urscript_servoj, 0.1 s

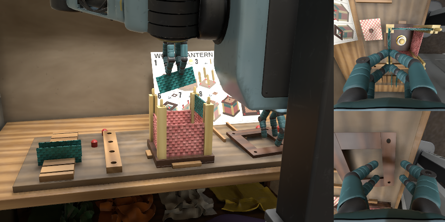R joints 102 34 -129 123 -101 58 79, 350 -114 69, 2 0 -100, -98 -19 -2, 46, tips 19 -31 131, 19 31 131, -19 31 131, -19 -31 131. L joints 102 48 -95 109 99 -91 65, 446 170 254, 1 0 -100, -100 -7 -1, 0, tips 18 7 131, 19 -8 131, -19 -4 130, -19 6 130. Torso joints 733. Base. Camera -502 333 414, 95 -14 -28, -15 -99 0
servoj([1.7867, 0.5861, -2.2456, 2.1527, -1.7610, 1.0084, 1.3787]) # right
rq_move(151) # right
set_thumb([0.019, -0.031, 0.131]) # right
set_index([0.019, 0.031, 0.131]) # right
set_middle([-0.019, 0.031, 0.131]) # right
set_ring([-0.019, -0.031, 0.131]) # right
servoj([1.7863, 0.8425, -1.6510, 1.9080, 1.7264, -1.5947, 1.1344]) # left
rq_move(255) # left
set_thumb([0.018, 0.007, 0.131]) # left
set_index([0.019, -0.008, 0.131]) # left
set_middle([-0.019, -0.004, 0.130]) # left
set_ring([-0.019, 0.006, 0.130]) # left
set_torso([0.733])
set_base([0.000, 0.000, 0.0000])

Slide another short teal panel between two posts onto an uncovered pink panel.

servoj([1.7836, 0.8431, -1.6526, 1.9099, 1.7232, -1.5914, 1.1352]) # left
rq_move(254) # left
set_thumb([0.018, -0.008, 0.123]) # left
set_index([0.019, 0.014, 0.119]) # left
set_middle([-0.019, 0.015, 0.119]) # left
set_ring([-0.019, -0.012, 0.120]) # left
